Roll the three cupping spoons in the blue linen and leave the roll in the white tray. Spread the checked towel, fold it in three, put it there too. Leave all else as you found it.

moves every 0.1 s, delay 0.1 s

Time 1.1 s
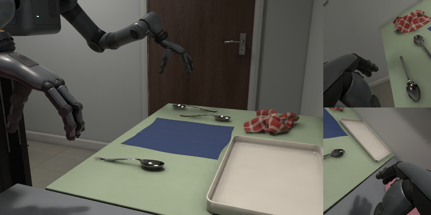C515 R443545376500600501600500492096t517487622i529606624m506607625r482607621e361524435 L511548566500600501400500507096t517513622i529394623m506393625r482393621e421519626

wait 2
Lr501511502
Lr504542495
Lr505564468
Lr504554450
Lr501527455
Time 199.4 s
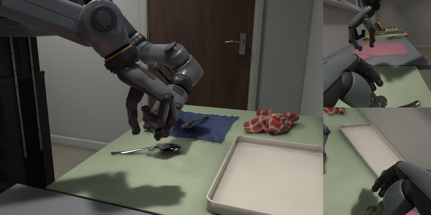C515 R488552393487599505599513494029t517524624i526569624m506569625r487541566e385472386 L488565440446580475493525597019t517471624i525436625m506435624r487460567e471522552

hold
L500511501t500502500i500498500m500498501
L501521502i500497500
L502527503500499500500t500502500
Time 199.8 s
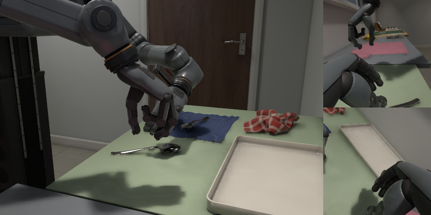C515 R488552393487599505599513494029t517524624i526569624m506569625r487541566e385472386 L488570441446580476493525597022t517472624i525434625m506434625r487460567e470523551

L502529503m500499500
L501524502
L501515501
L500507500
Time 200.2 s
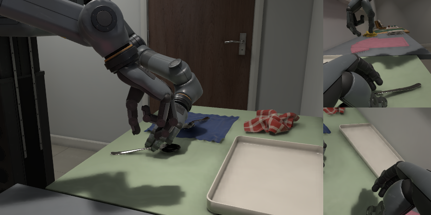C515 R488552393487599505599513494029t517524624i526569624m506569625r487541566e385472386 L489580442446580475492525597023t517473624i525433625m506433625r487460567e468523548

hold
hold
hold
Lt499495500i499506500m500506500
hold
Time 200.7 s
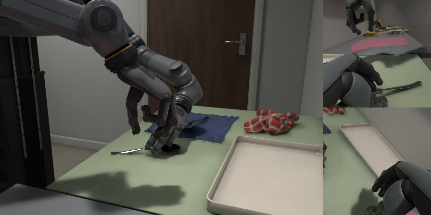C515 R488552393487599505599513494029t517524624i526569624m506569625r487541566e385472386 L489580442446580475492525597021t517472624i525433625m506434625r487460567e468523547

Lt499495500i499507500m500506500
Lt500495500i499507500m500506500
Lt500496500i499507500m500506500
Lt500495500i499507500m500506500
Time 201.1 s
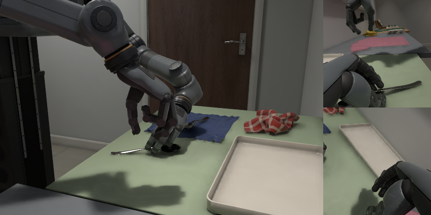C515 R488552393487599505599513494029t517524624i526569624m506569625r487541566e385472386 L489580442446580475492525597008t517466624i525441625m506441625r487460567e468523547

Lt500495500i500502499m500506499
Lt500495500m500505499
L500495500t500497499i500505499m500502499
L500485500t501492497i499509498m500503498r500500498
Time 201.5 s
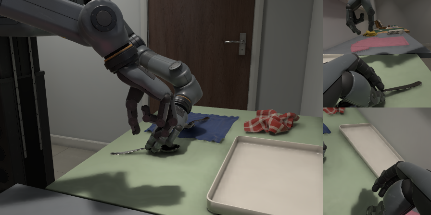C515 R488552393487599505599513494029t517524624i526569624m506569625r487541566e385472386 L489579442446580475492525597000t517462624i524444625m506447625r487460567e468523548

L502473505499498501500t501490496i499510497m500504498r500500497
L505464514499494502500t501490496m500504498e504501531
L510469524498490503500t501490497i499506498m500506498r500500497e500503540
L513484533497486505500t501491497r500500497
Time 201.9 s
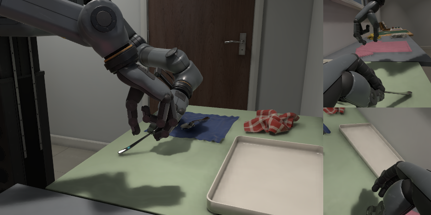C515 R488552393487599505599513494029t517524624i526569624m506569625r487541566e385472386 L491566447447579469483526595000t517459623i524450624m506448624r487459564e469524560

L516496538497484506500t501490496i500505498m500506497
L516500540497483506500t501488496i500506498m500506497r500500497
L516502539497483506500t501488495m500507496
L516502539497483505500r500500497
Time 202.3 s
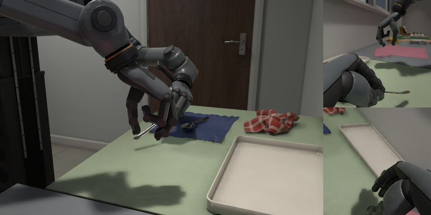C515 R488552393487599505599513495029t517524624i526569624m506569625r487541566e385472386 L498565461450573455461527588000t517458623i524451624m506449624r487459560e464527574

L516501539498483505500t501488495i499506497r500499497
L515502539498484506500
L515502538497484506500
L515501538497483505500r500499499
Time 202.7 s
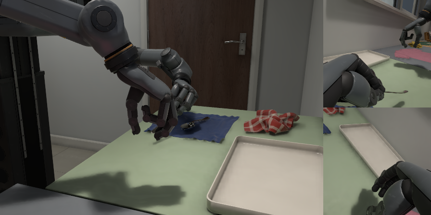C515 R488552393487599505599513495029t517524624i526569624m506569625r487541566e385472386 L506566480459567438435526571000t517458622i524451624m506449624r487458557e451528591

R502501504 L515501538497483505500
R506502512500501499500 L515501538497483505500
R512503522 L515503538497483505500t501490496i500505498m500505497
R517505533499502499500 L515505537497484505500t501492498i500505499m500505498
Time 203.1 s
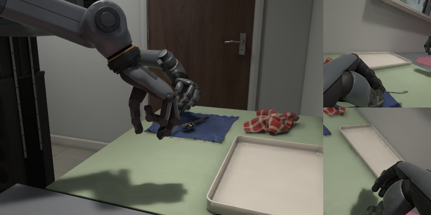C515 R491553398488599505599512494029t517524624i526569624m506569625r487541566e387474386 L513566496472561426417523551000t517458622i524451624m506449624r486457557e440527600

R521507539499503498500 L512509529498488504500
R522507541499503498500 L507515516499493502500i500504499m500504498
R522507541499503498500 L502515506500497501500i500505498m500505497
R522507541499503498500 Lt502491497m500506497
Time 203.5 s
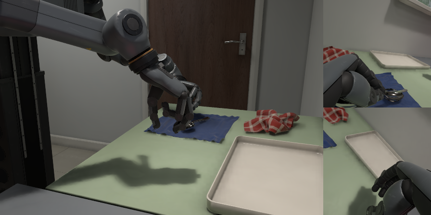C515 R499555414490599504599510490029t517524624i526569624m506569625r487541566e394482388 L517571505479559422410520540000t517458623i524452624m506449624r486458557e435527602

R521507541499502498500 L500501500
R521506540499502498500e528519515
R518506534499502498500e524514514
R513504525499502499500 L500500500
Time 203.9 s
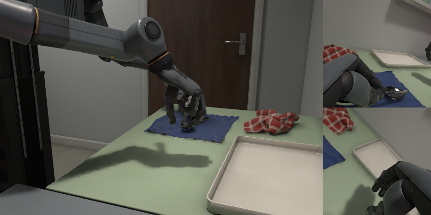C515 R510559433493600503599507485029t517524624i526569624m506569625r487541566e408493395 L517572505479559422410520539000t517458623i524452624m506449624r486458557e435528602

R507503514
R502500506500500499500
hold
hold
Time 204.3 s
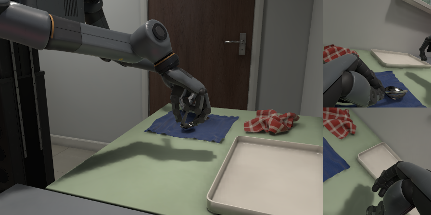C515 R512559437494600502599507484029t517524624i526569624m506569625r487541566e411495397 L517572505479559422410520539000t517458623i524452624m506449624r486458557e435528602

R500500499
L501502500500501501500
L501503500498504501500
R500500500 L502504499497507501500
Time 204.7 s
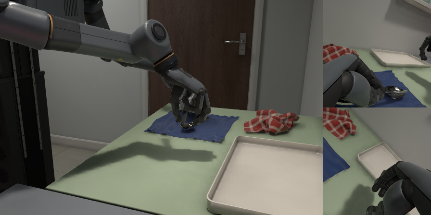C515 R512559436494600502599506484029t517524624i526569624m506569625r487541566e411495397 L517572504476558422411520542000t517458623i524452624m506449624r486458557e436528601

L503505498497510502500
L503506498496511503500t500490496i500505498m500506497
L503506498496511502500t500491497
L502507498497509502500
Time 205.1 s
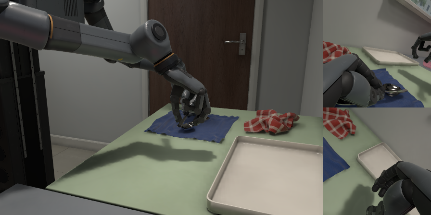C515 R512559436494600502599506484029t517524624i526569624m506569625r487541566e411495397 L518575504462552424418520554000t517458623i524452624m506449624r486458557e443529595

L502509499498506501500t501489496i500506498
L500509500t501490497i500505498
L500509500500501500500
L500507500t501491497
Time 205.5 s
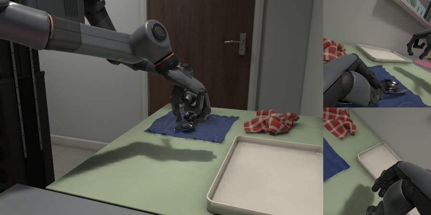C515 R512559436494600502599506484029t517524624i526569624m506569625r487541566e411495397 L518578504458550425421520558000t517458623i524452624m506449624r486458557e446530592

hold
hold
hold
hold
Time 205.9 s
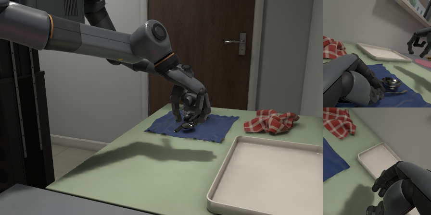C515 R512559436494600502599506484029t517524624i526569624m506569625r487541566e411495397 L518580503457550425421520558000t517458623i524452624m506449624r486458557e447530591

Rt500494500i500505500m500506500 Lt501492497i500503499m500504498r500500501
Rt500493500i501507500m500507500 Lt500501499i501494501m500497499r500502503
Lt500510500i501487501m500489500r500502505
Ri500503500 Lt500513500i501485500m500487500r500502508
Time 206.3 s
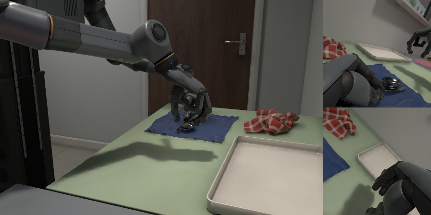C515 R512559436494600502599506485040t517519624i526575624m506575625r487541566e411495397 L518580503457550425421520558000t517460623i524449625m506445624r487459559e447530591

Lt500511501i501485499m500488500r500501508
Li501488499m500492500r500500507
Li500496500m500498500r500500503
Lm500501500
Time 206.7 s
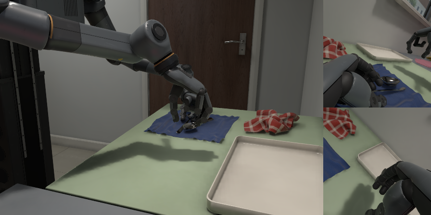C515 R512559436494600502599506485042t517518624i526576624m506576625r487541566e411495397 L518580504457550425421520558021t517471624i525433624m506433624r487460568e447530591

R500501504 Li500502500r500500499
R501502512500501500500
R502505523500502499500 L500494500i500501500
R504507534499503498500 L500484500e500496511
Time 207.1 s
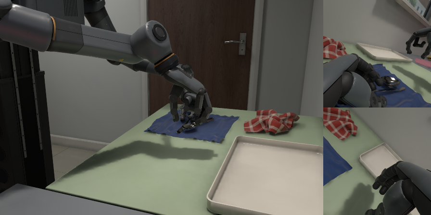C515 R512561442494600503598506483042t517518624i526576624m506576625r487541566e413498399 L518579503457550425421520558020t517471624i525435624m506435624r487460567e446530591

R504508541499503498500 L502477503503500499500
R504508544499503498500 L506474507509499496500
R504509543499503497500e518515523 L509478509513498494500
R504509542499503497500 L510487510515498493500
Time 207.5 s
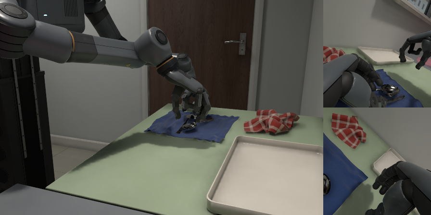C515 R515564460498600501598502478042t517518624i526576624m506576625r487541566e420505409 L521569506462561431421517559020t517471624i525435624m506435624r487460567e448524601

R503507535499502498500 L511494510517497493500
R502505525499501499500 L512496510517497493500
R502503515500501499500 L512496510517498492500
L511497510517498492500
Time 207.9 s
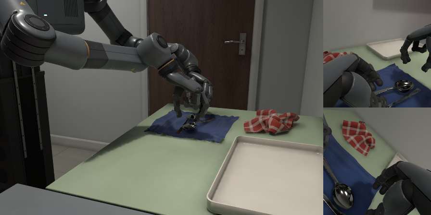C515 R516567472500600500597500476042t517518624i526576624m506576625r487541566e425509416 L527567511472581448421511560020t517471624i525435624m506435624r487460567e453517607

L511498510517497492500
L511498510518497492500
L512498511518498492500
L512499510517498492500
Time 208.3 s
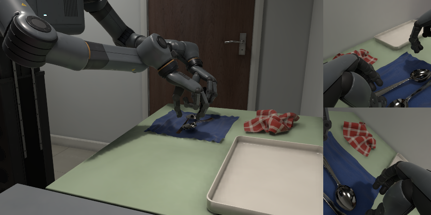C515 R516567472500600500597500476042t517518624i526576624m506576625r487541566e425510416 L532567517484594471419505559020t517471624i525435624m506435624r487460567e455516607

L512499510517497492500
L511499510517497492500
L510499509515498493500
L507499506512499495500
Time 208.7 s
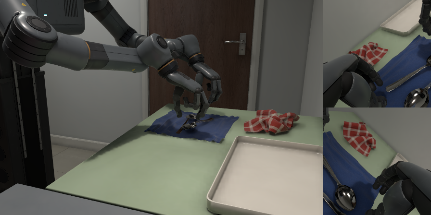C515 R516567472500600500597500476042t517518624i526576624m506576625r487541566e425510416 L538567522497600494417501556020t517471624i525435624m506435624r487460567e458516605

L504500504507499497500
L502500501
hold
hold
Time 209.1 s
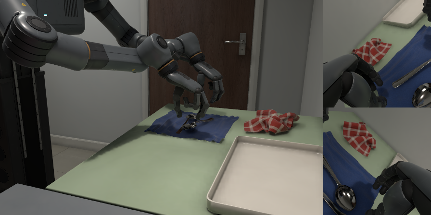C515 R516567472500600500597500476042t517518624i526576624m506576625r487541566e425510416 L539567523499600500417499556020t517471624i525435624m506435624r487460567e459516604

hold
B504500500
B517500500
B531500500
B540500500
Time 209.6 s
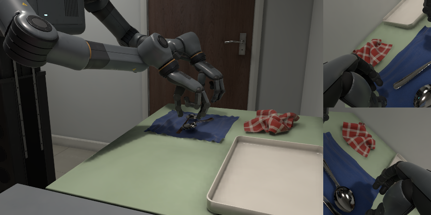C515 R518566471501600500597499476042t517518624i526576624m506576625r487541566e428510415 L541566522500600500417500556020t517471624i525435624m506435624r487460567e462516603

R505504498500500501500 B538500499
B528500499
R496497502
L493495503
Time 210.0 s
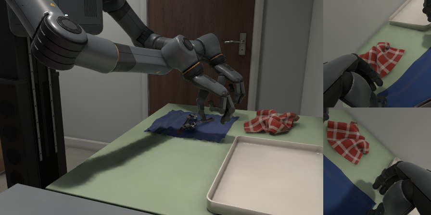C515 R536568464499600500597501475042t517518624i526576624m506576625r487541566e443509409 L558568515498600500417498556020t517471624i525435624m506435624r487460567e477516596

L491495504500500499500
L495497502
hold
hold
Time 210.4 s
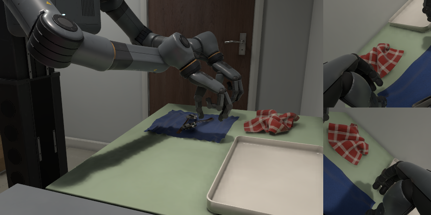C515 R532566466501600500597499476042t517518624i526576624m506576625r487541566e442510410 L555566516500600500417500556020t517471624i525435624m506435624r487460567e476516597

hold
hold
hold
hold
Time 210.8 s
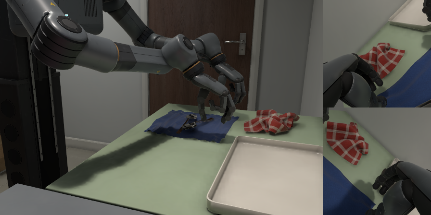C515 R533567465500600500597500476042t517518624i526576624m506576625r487541566e442510410 L556567516499600500417499556020t517471624i525435624m506435624r487460567e477516597

L496502496502499503500
L491504493503499507500
L483504489505499511500
L477505486507498515500
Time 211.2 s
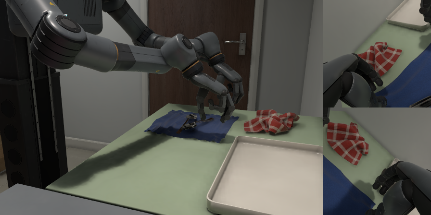C515 R533567465500600500597500476042t517518624i526576624m506576625r487541566e442510410 L553568514492600504417491555020t517471624i525435624m506435624r487460567e479516594

L475505485508497516500
L476507485508497516500
L480510487507498514500
L483513490505499511500
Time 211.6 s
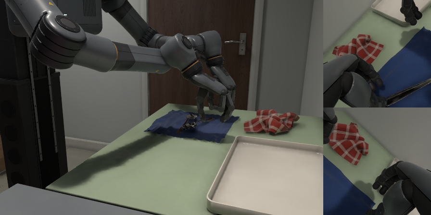C515 R533567465500600500597500476042t517518624i526576624m506576625r487541566e442510410 L541570508469594514420466549020t517471624i525435624m506435624r487460567e484518586

L489515494503499506500
L495516499
L496512501
L493508503
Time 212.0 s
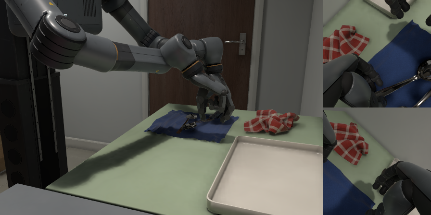C515 R533567465500600500597500476042t517518624i526576624m506576625r487541566e442510410 L537577506461591518422458546020t517471624i525435624m506435624r487460567e484520583

L491504504
L490501505
L489500505
L489500504
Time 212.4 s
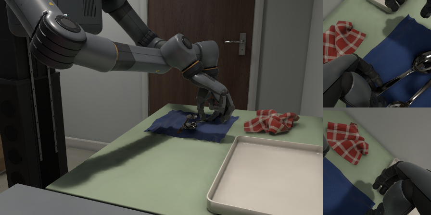C515 R533567465500600500597500476042t517518624i526576624m506576625r487541566e442510410 L533578508462591517422458546020t517471624i525435624m506435624r487460567e481520586

L490500504
L491500504500500501500
hold
hold
